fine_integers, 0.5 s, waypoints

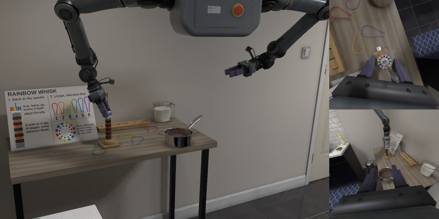R 288 -250 362, 7 96 -29, 100 -5 7, 43. L 364 369 171, -14 -38 -91, -94 35 0, 48. Base. Camera -1199 575 617, 92 -30 -26, -30 -95 2
28816,-24971,36181,-14439,-14385,-11455,4264,36385,36939,17120,15798,-22838,3379,4805,0,0,0

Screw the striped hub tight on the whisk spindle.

28817,-24969,36177,-14440,-14383,-11454,4264,36083,36881,17034,21131,-18807,4495,4805,-2,-17,-1
